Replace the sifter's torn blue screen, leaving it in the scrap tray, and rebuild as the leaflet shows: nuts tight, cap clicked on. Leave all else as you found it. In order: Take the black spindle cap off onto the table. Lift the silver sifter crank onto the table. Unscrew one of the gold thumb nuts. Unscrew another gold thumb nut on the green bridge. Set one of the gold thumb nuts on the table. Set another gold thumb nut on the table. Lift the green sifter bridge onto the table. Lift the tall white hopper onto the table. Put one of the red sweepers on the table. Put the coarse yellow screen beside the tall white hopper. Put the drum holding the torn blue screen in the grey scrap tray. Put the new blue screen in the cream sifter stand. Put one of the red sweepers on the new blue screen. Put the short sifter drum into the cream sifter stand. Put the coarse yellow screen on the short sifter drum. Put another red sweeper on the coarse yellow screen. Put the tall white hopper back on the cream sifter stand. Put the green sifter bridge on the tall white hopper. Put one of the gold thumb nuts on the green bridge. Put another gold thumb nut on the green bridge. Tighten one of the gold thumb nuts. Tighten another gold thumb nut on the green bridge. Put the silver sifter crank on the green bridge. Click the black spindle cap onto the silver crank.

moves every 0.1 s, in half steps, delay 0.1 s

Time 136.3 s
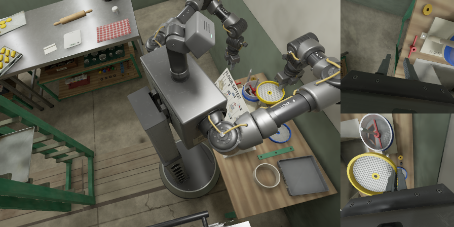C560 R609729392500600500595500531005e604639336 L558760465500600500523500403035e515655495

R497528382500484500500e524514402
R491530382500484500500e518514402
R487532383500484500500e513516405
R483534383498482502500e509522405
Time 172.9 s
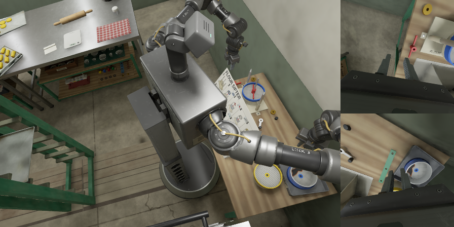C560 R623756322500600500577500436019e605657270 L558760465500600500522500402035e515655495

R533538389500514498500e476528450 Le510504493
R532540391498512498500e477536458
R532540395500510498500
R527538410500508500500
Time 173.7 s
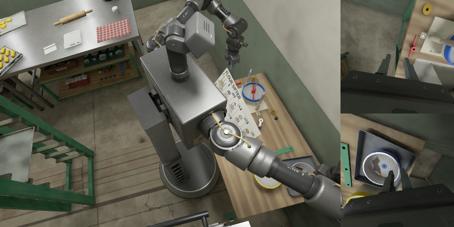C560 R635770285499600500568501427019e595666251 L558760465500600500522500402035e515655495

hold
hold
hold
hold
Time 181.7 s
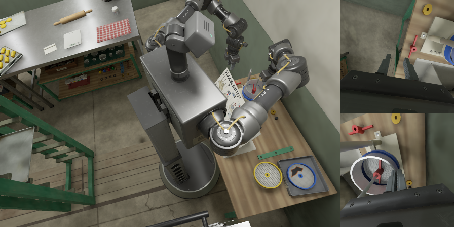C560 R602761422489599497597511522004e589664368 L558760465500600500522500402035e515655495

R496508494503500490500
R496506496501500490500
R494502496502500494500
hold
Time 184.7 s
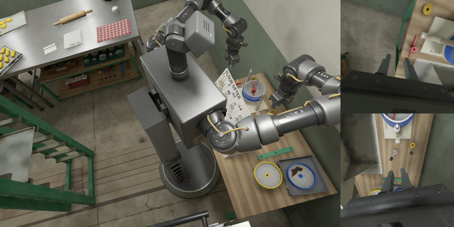C560 R597735370499600500589501546020e608637318 L558760465500600500522500402035e515655495

R487540383500484500500
R487544383500484500500e504534401
R489546385500484498500e498534402
R489550385500484498500e494552394
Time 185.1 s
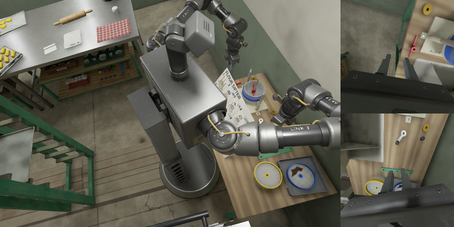C560 R595743347499600500583501556020e609642297 L558760465500600500522500402035e515655495

R487550387500484500500e485566389
R487552387498486500500
R489554388498488498500e467566388
R490554394500490498500e457562389
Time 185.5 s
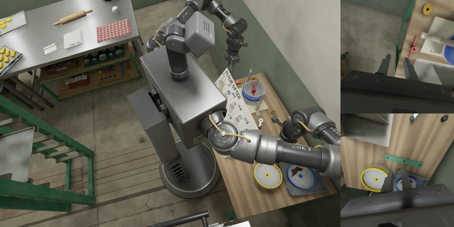C560 R594753324499600500577500564020e606653275 L558760465500600500522500402035e515655495

R491550408500494498500e459552411
R493544430500496500500
R493530456
hold
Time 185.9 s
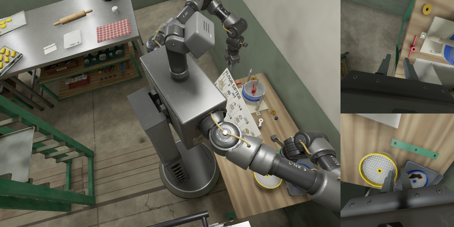C560 R593762308499600501574500568020e598663255 L558760465500600500522500402035e515655495

hold
R498500502
hold
R498504500500500498500
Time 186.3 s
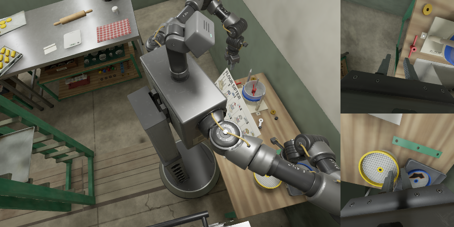C560 R592763307500600500574500568020e596664252 L558760465500600500522500402035e515655495

R498522500
R498540500e507534517
R498550500e507540517
R498548500
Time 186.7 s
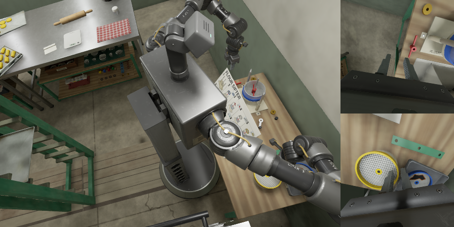C560 R593768307500600500574500568020e596667253 L558760465500600500522500402035e515655495

R498536500
R498520500
R498508500
hold
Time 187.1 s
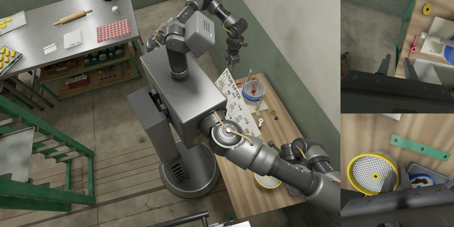C560 R593774307500600500574500568020e597672254 L558760465500600500522500402035e515655495

hold
R496502500500500500480
hold
hold
hold
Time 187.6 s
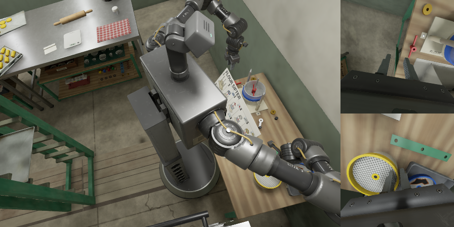C560 R593775307500600500574500568009e597672254 L558760465500600500522500402035e515655495

hold
hold
R498496500
R498476500
R498450504
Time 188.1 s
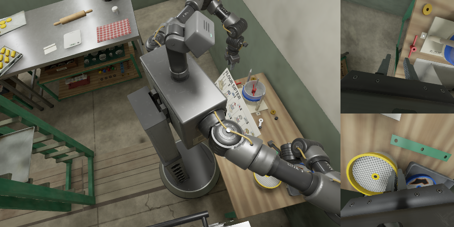C560 R593774307500600500574500568005e597672254 L558760465500600500522500402035e515655495

R506426522500502500500
R513416541498506500500
R523418566498508500500
R528426582498510500500e547446591
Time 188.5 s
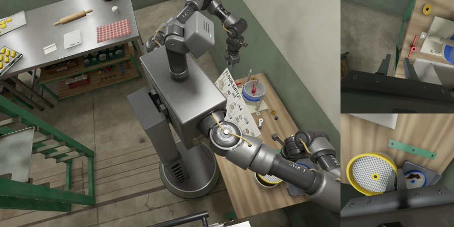C560 R595760312500600501575499566005e598665255 L558760465500600500522500402035e515655495

R530436596500512500500
R528444600500514500500
R526452602500514500500
R524456604500516500500e529452614
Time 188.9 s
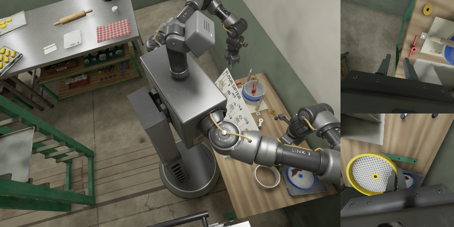C560 R601747330500600500581500559005e606656272 L558760465500600500522500402035e515655495

R522460607500516500500e521450619
R521462609500516500500e515460613
R517466611500516500500e509474614
R515468611500518500500
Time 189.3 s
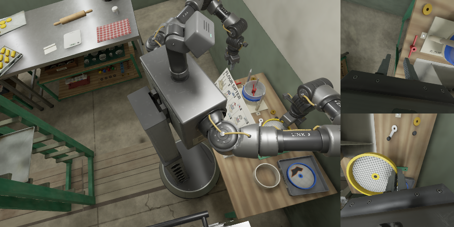C560 R606740351500600500587500550005e610647292 L558760465500600500522500402035e515655495

R511470612502518500500e495476617
R507472612502516500500e487472617
R505476612502516498500e483480616
R501478614500516498500e479494618
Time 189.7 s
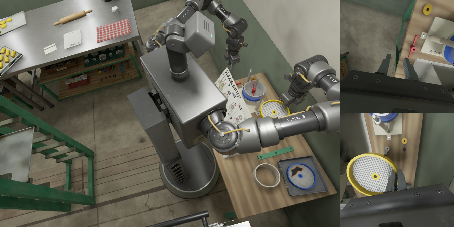C560 R609734373500600500592500540005e609641313 L558760465500600500522500402035e515655495

R495478615500516500500e473500618
R491482613500514500500e467504617
R487484613502512500500e461508615
R481488614502512500500e453512618
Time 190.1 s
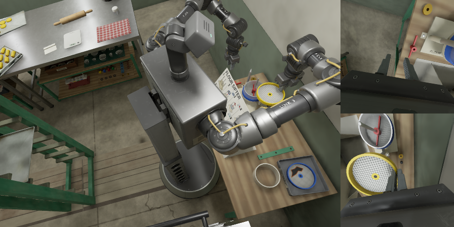C560 R608730396500600499595500530005e604639335 L558760465500600500522500402035e515655495

R474492608502510498500
R472500599500508498500
R472508576500506500500
R476516552
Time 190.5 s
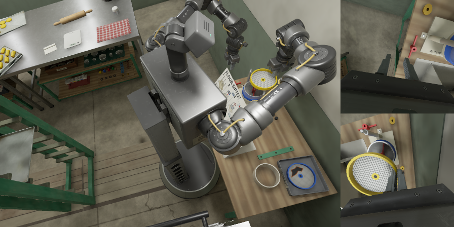C560 R604729417500600499597500524005e595640355 L558760465500600500522500402035e515655495

R486516523
R494514502
R496510494
R496506494
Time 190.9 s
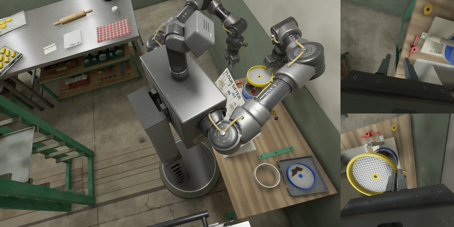C560 R602731422500600500597500523005e591643363 L558760465500600500522500402035e515655495

hold
hold
hold
hold
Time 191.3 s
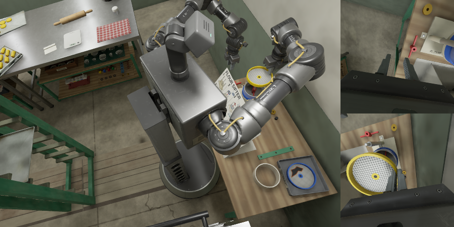C560 R602732422500600500597500523005e591644362 L558760465500600500522500402035e515655495

R495500492
hold
hold
hold
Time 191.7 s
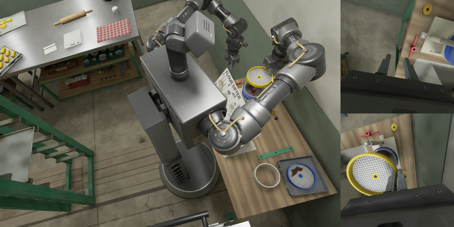C560 R602731422500600500597500523005e591644362 L558760465500600500522500402035e515655495

R496504496
R496508496
R496514496
R498520496
R496538496
